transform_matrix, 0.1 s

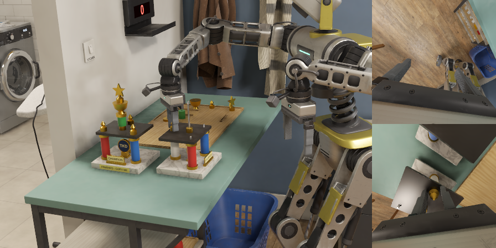R 538 -136 146, 0 0 -100, 9 -100 0, 32. L 308 350 229, 0 0 -100, 0 -100 0, 110. Base. Camera 937 1616 793, -23 -91 -34, -96 26 -5
right matrix: 0.996 0.094 -0.003 0.538 0.094 -0.996 0.005 -0.136 -0.002 -0.005 -1.000 0.146; gripper: 0.032
left matrix: 1.000 0.001 -0.001 0.308 0.001 -1.000 -0.002 0.350 -0.001 0.002 -1.000 0.229; gripper: 0.110
base: 0.000 0.000 0.000

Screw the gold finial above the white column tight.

right matrix: 0.964 0.265 -0.004 0.538 0.265 -0.964 0.001 -0.135 -0.004 -0.002 -1.000 0.146
left matrix: 1.000 0.000 0.000 0.307 0.000 -1.000 -0.002 0.351 0.000 0.002 -1.000 0.229
